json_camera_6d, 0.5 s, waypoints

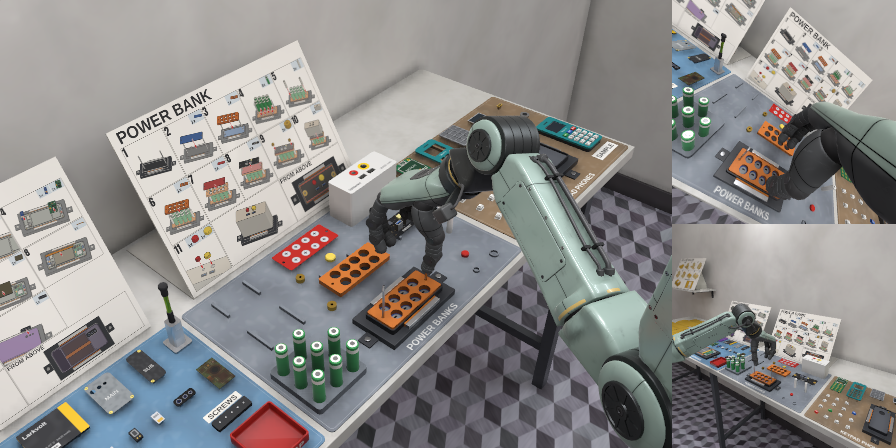R 106 41 1076, 2 79 62, -73 -41 54, 61, tips 19 16 149, 31 96 150, 8 96 150, -13 49 79. Base. Camera 1665, -3 -77 -64
{"arm": {"position": [0.106, 0.041, 1.076], "rotation": [-0.681, 0.462, -0.567, -0.732, -0.412, 0.543], "gripper": 0.061, "thumb": [0.019, 0.016, 0.149], "index": [0.031, 0.096, 0.150], "middle": [0.008, 0.096, 0.150], "ring": [-0.013, 0.049, 0.079]}, "base": [0.000, 0.000, 0.000]}

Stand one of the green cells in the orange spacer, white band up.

{"arm": {"position": [0.106, 0.040, 1.076], "rotation": [-0.681, 0.462, -0.567, -0.732, -0.411, 0.543], "gripper": 0.083, "thumb": [0.019, -0.013, 0.147], "index": [0.021, 0.125, 0.149], "middle": [0.008, 0.054, 0.093], "ring": [-0.013, 0.049, 0.079]}, "base": [0.000, 0.000, 0.000]}
